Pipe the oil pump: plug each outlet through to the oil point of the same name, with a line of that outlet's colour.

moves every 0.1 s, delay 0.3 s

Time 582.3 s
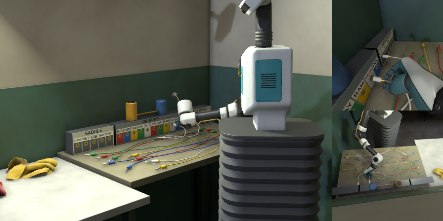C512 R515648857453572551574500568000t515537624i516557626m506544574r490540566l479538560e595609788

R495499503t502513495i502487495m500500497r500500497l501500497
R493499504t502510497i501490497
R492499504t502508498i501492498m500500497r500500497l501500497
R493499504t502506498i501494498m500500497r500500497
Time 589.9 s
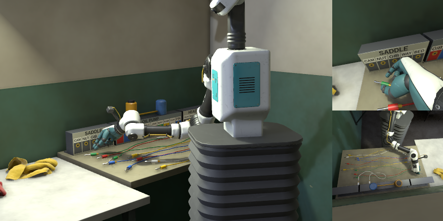C512 R416653761435572475467503594012t515528624i515566625m506544574r490540566l478539559e536624742

hold
R501503499t500505500i501496500
R501502499t500504500i501495500
Rt499505500
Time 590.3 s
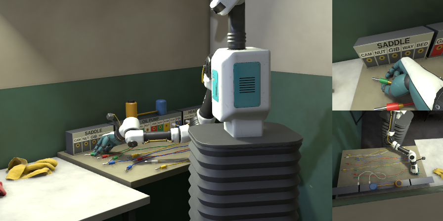C512 R416657761435572475467502594006t515532624i515563625m506544574r490540566l478539559e536625740

R501501499t499501500i500499500
R501500499t499505498i500496498m500500499r500500499
Rt500509497i501491497m500500497r500500497l501500498
Rt500512496i501488496
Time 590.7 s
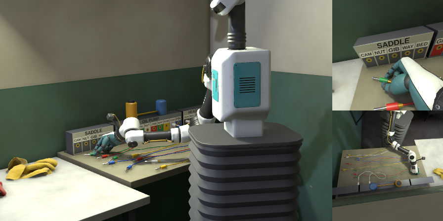C512 R416657761435572475467502594002t516535625i516561626m506544574r490540566l478539559e536625741

Ri501489497m500500497r500500497l501500497
Rm500500497r500500497
Rm500500497l501500498
R501499499m500500497r500500497l500500498
R501495499500501500500
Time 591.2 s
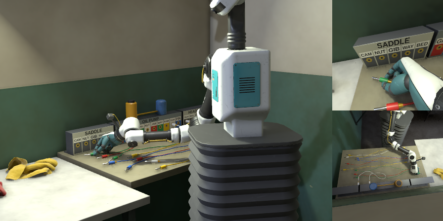C512 R416657761435572475467502594001t516536624i516559625m507544570r490540562l479539556e536625741

R501489499500502500500m500500497r500500497l500500498
R503481500499505500500t500508498i501493498m500500497l500501498
R505476500498510499500t500505499i500496499m500500497r500501498
R508476501498514499500i501496499l500501499
R510479501498516499500t501506498i501495498m499500500r499502500
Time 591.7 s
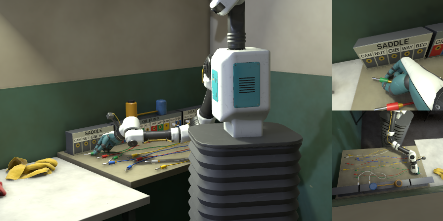C512 R416655761434572477469503595001t515536624i516559625m507544567r490540559l479540554e536625741

R512483503498518499500t501507498i501494498m500500501
R513487504497519500500t501508497i501492497m500501500
R513492504497519500500t501509497i501491497m500501499r500501499l500501499
R513494504497518500500t501510497i501490497m500501498r500501498
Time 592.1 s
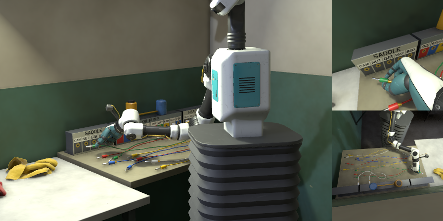C512 R420646762432572488489506599001t515536625i516560625m506544565r490542558l478541553e534625740

R512496504497518500500t502511497i502489497
R512498505497518500500t501508498i501493498l500500499
R511499506498518500500t501505499i501496499l501500500
R511501506498519500500m500499501r500499501l501499501
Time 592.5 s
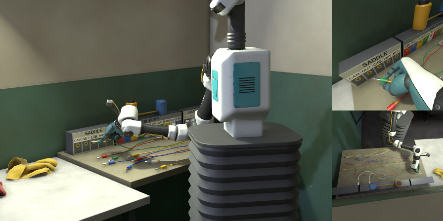C512 R425643765430572504517511598001t515536624i516560625m507545564r490543557l478542552e532627735

R509502507497518501500m500499502r500499502l501499502
R508503507497518501500r500499502
R507504508498518501500
R505504509498518501500
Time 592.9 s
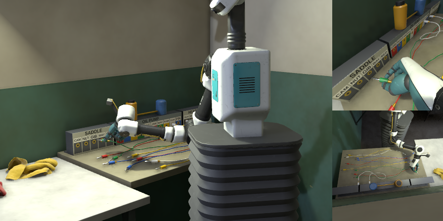C512 R430643769433572520543515589002t516535625i516560626m507545564r490542557l479541552e527627731

R501504509498516501500
R498503508498512501500
R498502506499508501500
R498501504500506501500
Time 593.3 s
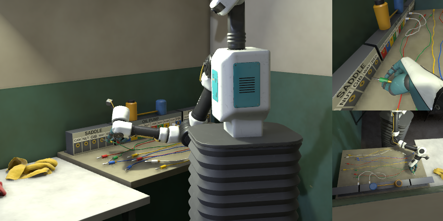C512 R432645773438571533562518576001t516536625i516560626m507544565r490542559l479541553e523626729

R499499502
R500498500
hold
hold
